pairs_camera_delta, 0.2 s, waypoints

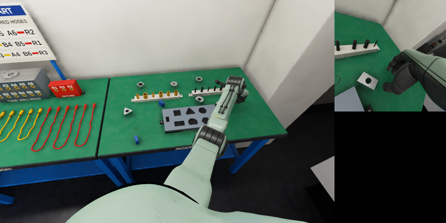R 402 -53 959, 0 63 77, 79 -47 39, 42, tips 20 26 149, 31 86 150, 8 87 150, -13 49 80. Base. Camera 772, 0 -63 -77

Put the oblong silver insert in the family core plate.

position x=-28 y=-9 z=+4 rotation rx=+0.0 ry=-0.6 rz=-0.8 grip=+1 thumb thumb_x=+0 thumb_y=+0 thumb_z=+0 index index_x=+0 index_y=+0 index_z=+0 middle middle_x=+0 middle_y=-1 middle_z=+0 ring ring_x=+0 ring_y=+0 ring_z=+0
